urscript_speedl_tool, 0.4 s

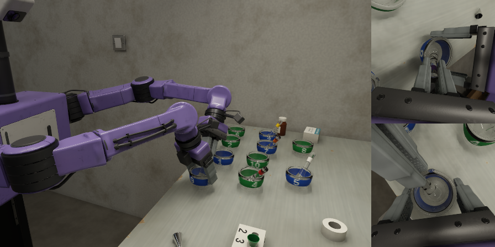R 53 385 714, 30 91 29, 68 1 -74, 74. L 67 353 750, -22 79 -57, -72 -53 -46, 14. Camera 429, 0 31 95, 100 -1 0

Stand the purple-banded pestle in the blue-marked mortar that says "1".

speedl(in_tool([0.000, 0.000, 0.000, 0.00, 0.00, 0.00]), a=5) # right
rq_move(66) # right
speedl(in_tool([0.023, 0.037, -0.085, 0.01, 0.01, 0.01]), a=5) # left
rq_move(255) # left
